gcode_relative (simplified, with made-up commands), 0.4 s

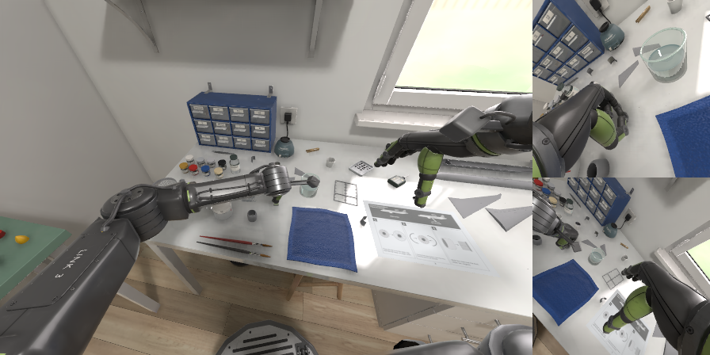R 328 -327 249, 0 0 -100, 100 0 0, 96, tips 15 -12 123, 21 106 124, 4 106 125, -13 107 122, -28 104 102. L 507 -107 14, 0 0 -100, -100 9 0, 0, tips 18 -37 106, 19 -50 107, 6 -44 68, -10 -41 60, -21 -40 54. Base. Camera 103 -15 502, 73 -11 -68, -15 -99 0

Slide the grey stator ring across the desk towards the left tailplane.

T2 G91 G1 X19.4 Y9.1 Z-5.0 A0.3 B0.1 C0.0 S0.5
